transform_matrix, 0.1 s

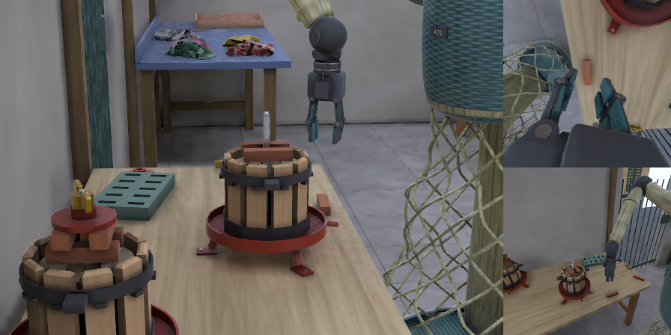R 504 -21 926, 0 1 -100, 70 -72 0, 44. Base. Camera 1421 1436 1363, -42 -86 -29, -90 44 0
matrix: 0.715 0.699 0.005 0.504 0.699 -0.715 0.005 -0.021 0.007 0.000 -1.000 0.926; gripper: 0.044
base: 0.000 0.000 0.000

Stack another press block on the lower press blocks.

matrix: 0.579 0.816 0.004 0.498 0.816 -0.579 0.006 -0.021 0.007 0.000 -1.000 0.869
